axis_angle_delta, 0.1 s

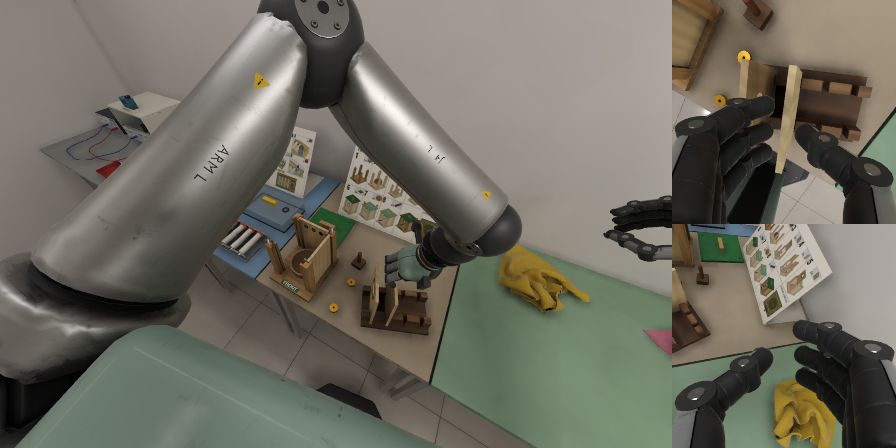R 561 -382 410, 52 62 -58, 85 -39 35, 17, tips 0 -18 145, 23 16 146, 0 16 146, -23 16 146. L 448 -34 214, 19 21 -96, 26 -95 -16, 17, tips 0 18 145, 23 -17 147, 0 -17 146, -23 -16 147. Base. Head 20 48. Camera 127 21 729, 63 23 -75, 34 -94 0

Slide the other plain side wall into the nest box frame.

right position: 0.1 0.2 0.0; rotation: -0.95 0.29 0.10 0.1; gripper: 1.7; thumb: 0.0 0.0 0.0; index: 0.0 0.0 0.0; middle: 0.0 0.0 0.0; ring: 0.0 0.0 0.0
left position: 0.1 0.2 -1.1; rotation: 0.45 0.45 -0.77 0.5; gripper: 1.7; thumb: 0.0 0.1 0.0; index: 0.0 0.1 0.0; middle: 0.0 0.1 0.0
base: 0.0 0.0 0.0
